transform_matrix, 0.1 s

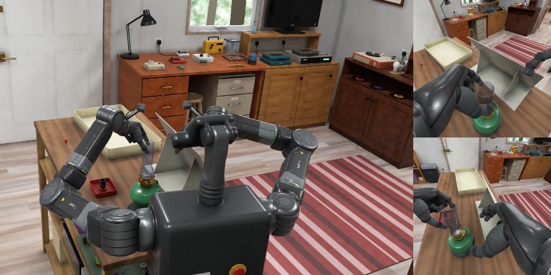R 488 -57 322, 19 51 -84, 94 -35 0, 70, tips 15 4 124, 24 89 125, 7 89 125, -10 40 66, -22 39 59. L 556 42 288, -12 -54 -83, -97 26 -2, 33, tips 16 -14 125, 15 -78 125, 6 -45 64, -10 -42 57, -22 -42 52. Base. Camera -918 390 1049, 84 -33 -42, -32 -94 10
right matrix: 0.292 0.937 0.190 0.488 0.786 -0.349 0.510 -0.057 0.545 0.001 -0.839 0.322; gripper: 0.070; thumb: 0.015 0.004 0.124; index: 0.024 0.089 0.125; middle: 0.007 0.089 0.125; ring: -0.010 0.040 0.066; little: -0.022 0.039 0.059
left matrix: -0.224 -0.967 -0.124 0.556 -0.803 0.255 -0.538 0.042 0.552 -0.022 -0.834 0.288; gripper: 0.033; thumb: 0.016 -0.014 0.125; index: 0.015 -0.078 0.125; middle: 0.006 -0.045 0.064; ring: -0.010 -0.042 0.057; little: -0.022 -0.042 0.052
base: 0.000 0.000 0.000

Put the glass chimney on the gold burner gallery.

right thumb: 0.015 0.005 0.124; ring: -0.010 0.041 0.066; little: -0.021 0.040 0.059
left matrix: -0.224 -0.967 -0.123 0.557 -0.803 0.255 -0.538 0.049 0.552 -0.022 -0.834 0.298; gripper: 0.040; thumb: 0.015 -0.010 0.125; index: 0.015 -0.084 0.125; middle: 0.006 -0.045 0.070; ring: -0.010 -0.040 0.064; little: -0.022 -0.041 0.055
